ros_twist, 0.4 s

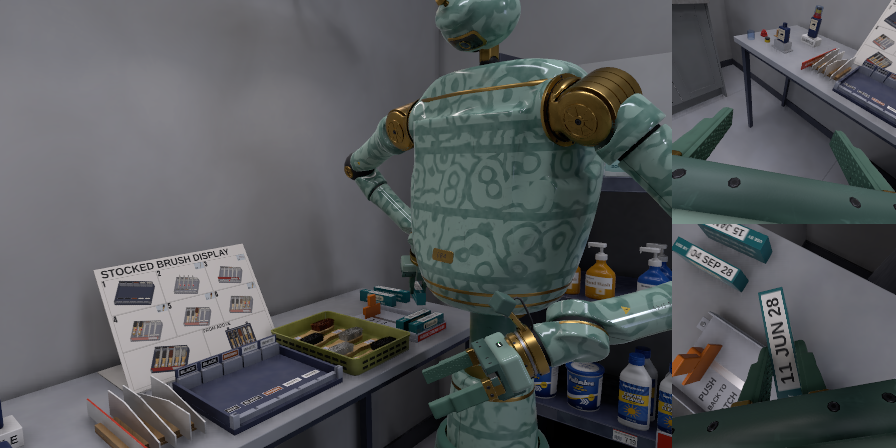R -141 -434 917, -24 -43 -87, -87 49 0, 25. L 368 238 1004, 76 -50 -41, -58 -81 -8, 110. Base. Camera 817 759 1338, -49 -86 -14, -87 50 -3

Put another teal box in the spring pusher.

right_twist: {linear: {x: 0.133, y: 0.048, z: -0.006}, angular: {x: -0.01, y: -0.01, z: -1.23}}
right_gripper: {position: 0.000}
left_twist: {linear: {x: 0.000, y: 0.000, z: 0.000}, angular: {x: 0.00, y: 0.00, z: 0.00}}
left_gripper: {position: 0.110}
cmd_vel: {linear: {x: 0.000, y: 0.000}, angular: {z: 0.000}}
